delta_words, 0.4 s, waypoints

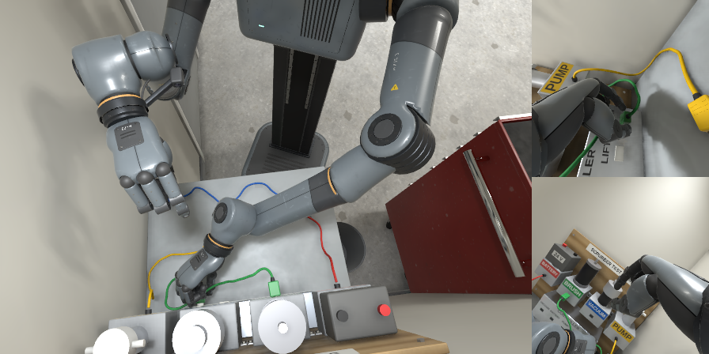R -137 422 122, 23 81 -54, 31 -59 -75, 7, tips 17 30 124, 25 63 125, 6 44 75, -13 40 67. L -160 732 -8, 5 77 -63, 85 30 44, 16, tips 17 -24 123, 25 -68 125, 6 -44 75, -13 -40 69. Base. Camera 792, -1 93 37, 100 1 0

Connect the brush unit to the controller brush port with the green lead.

R near 1 ccw 1t500499500i500499500m500500499r500500500 L left 1 down 1 away 6 tipaway 0 close 1t500500500i500501500m500500500r500499498 B500500500
